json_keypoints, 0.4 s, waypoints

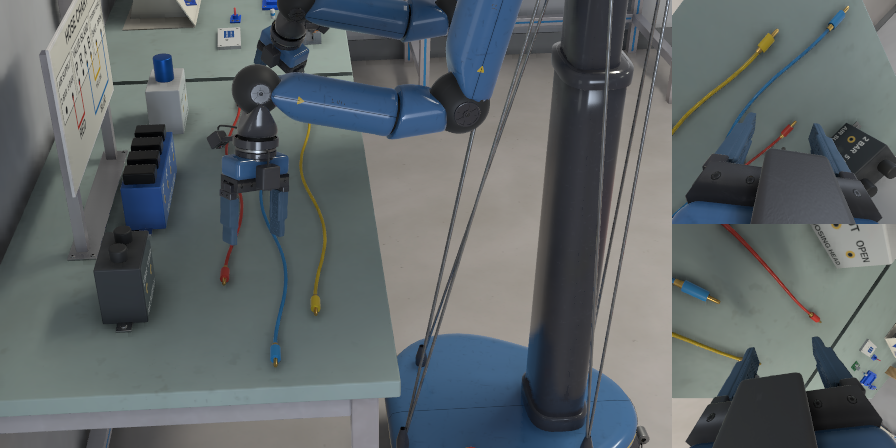R 456 -273 95, 24 -39 -89, 66 -61 45, 77. L 486 320 96, 8 24 -97, 82 54 20, 77. Base. Camera 404 1661 914, -3 -86 -52, -100 5 -2
{"right": {"points": [427.0, -226.1, 201.7, 424.4, -243.9, 73.5, 488.1, -302.6, 117.1]}, "left": {"points": [476.3, 290.6, 211.9, 525.6, 345.7, 105.7, 446.4, 293.5, 86.0]}, "base": [0.0, 0.0, 0.000]}

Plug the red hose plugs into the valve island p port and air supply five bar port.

{"right": {"points": [454.8, -232.4, 192.2, 474.5, -262.8, 71.3, 482.8, -327.5, 114.1]}, "left": {"points": [493.8, 262.9, 202.6, 534.3, 326.1, 101.0, 461.7, 299.1, 85.9]}, "base": [-0.1, -0.1, 0.000]}
